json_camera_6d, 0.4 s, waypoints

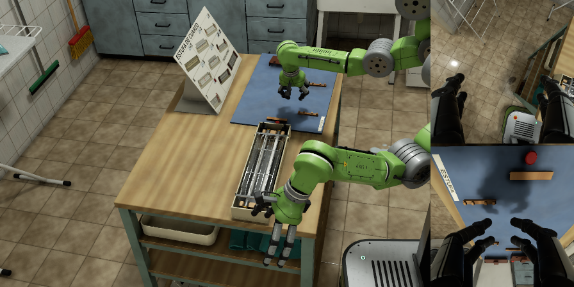R 306 -193 1941, 22 45 87, -95 -11 29, 31, tips 18 -25 146, 18 22 146, -18 23 146, -18 -22 146. L 126 223 1214, -35 73 58, -13 -65 75, 126, tips 18 74 147, 18 -74 147, -18 -74 147, -18 74 147. Base. Camera 1246, -10 -75 -65
{"right": {"position": [0.306, -0.193, 1.941], "rotation": [-0.227, 0.887, -0.403, -0.950, -0.109, 0.294], "gripper": 0.031, "thumb": [0.018, -0.025, 0.146], "index": [0.018, 0.022, 0.146], "middle": [-0.018, 0.023, 0.146], "ring": [-0.018, -0.022, 0.146]}, "left": {"position": [0.126, 0.223, 1.214], "rotation": [-0.930, -0.185, -0.318, -0.125, -0.653, 0.747], "gripper": 0.126, "thumb": [0.018, 0.074, 0.147], "index": [0.018, -0.074, 0.147], "middle": [-0.018, -0.074, 0.147], "ring": [-0.018, 0.074, 0.147]}, "base": [0.000, 0.000, 0.000]}

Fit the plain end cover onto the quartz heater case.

{"right": {"position": [0.368, -0.290, 2.045], "rotation": [-0.190, 0.952, -0.238, -0.947, -0.115, 0.300], "gripper": 0.034, "thumb": [0.018, -0.025, 0.147], "index": [0.018, 0.025, 0.147], "middle": [-0.018, 0.025, 0.147], "ring": [-0.018, -0.025, 0.147]}, "left": {"position": [0.126, 0.223, 1.214], "rotation": [-0.930, -0.185, -0.318, -0.125, -0.652, 0.748], "gripper": 0.126, "thumb": [0.018, 0.074, 0.147], "index": [0.018, -0.074, 0.147], "middle": [-0.018, -0.074, 0.147], "ring": [-0.018, 0.074, 0.147]}, "base": [0.000, 0.000, 0.000]}
